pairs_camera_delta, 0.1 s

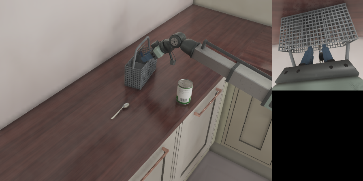R 50 -175 1759, -69 31 65, -42 56 -72, 32. Camera 1065, 2 -79 -61

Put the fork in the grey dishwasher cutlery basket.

position x=+0 y=+0 z=+0 grip=+2
